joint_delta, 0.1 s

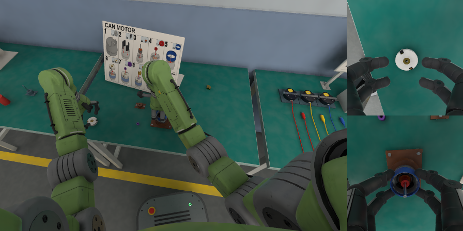R joints -24 2 54 60 112 157 155, 501 -11 63, 0 0 -100, 95 -32 0, 32, tips 19 -24 146, 18 24 146, -18 24 146, -18 -24 146. L joints 15 0 64 43 128 137 -91, 537 322 40, 0 0 -100, 91 -41 0, 47, tips 19 32 131, 18 -32 130, -18 -32 130, -18 31 131. Torso joints 637. Base. Camera 102 -9 689, 52 -8 -85, -15 -99 0

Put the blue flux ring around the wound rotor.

R499508466519517480518485t500509498i500487496m500487496r500513496 L500501499500500500500499t499500500i500500500m500500500r500500500 B500500500
